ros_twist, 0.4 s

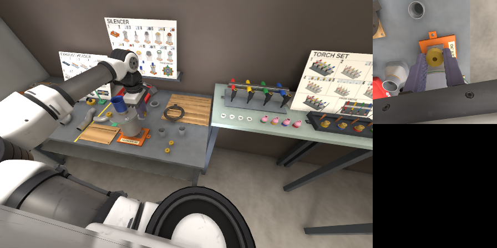R 619 290 213, 0 0 -100, -100 -4 0, 25. Base. Head 11 49. Camera 247 16 609, 65 13 -75, 20 -98 0

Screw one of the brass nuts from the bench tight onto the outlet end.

twist: {linear: {x: 0.087, y: 0.115, z: 0.133}, angular: {x: -0.01, y: 0.00, z: 2.03}}
gripper: {position: 0.000}
cmd_vel: {linear: {x: 0.000, y: 0.000}, angular: {z: 0.000}}
head: {pan: 0.00, tilt: 0.00}
